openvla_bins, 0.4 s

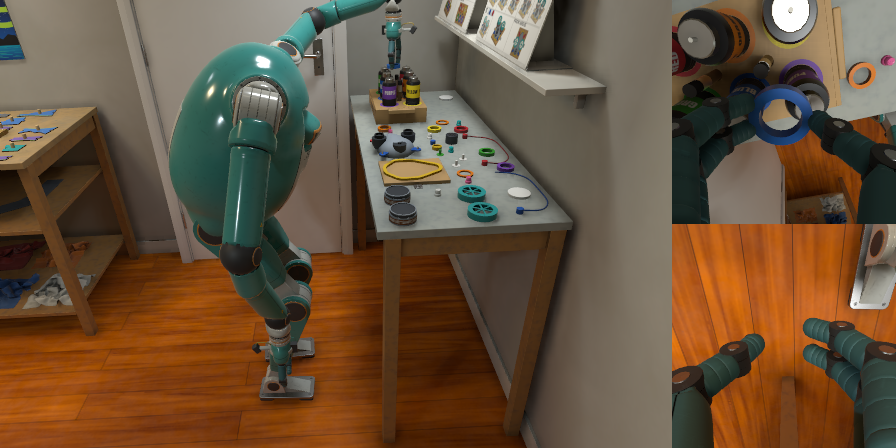R -153 457 1442, 3 86 50, -4 -50 86, 30, tips 0 -24 145, 12 23 147, -12 23 147. L 213 -596 1785, 6 86 51, -27 50 -82, 40, tips 0 27 145, 12 -30 146, -12 -29 146. Base. Camera 1435, -4 -86 -51

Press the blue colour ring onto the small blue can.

128 128 128 128 128 128 59 128 128 128 128 128 128 128 128 128 115 120 172 128 142 136 50 128 128 128 128 128 128 128 128 128 128 128 128
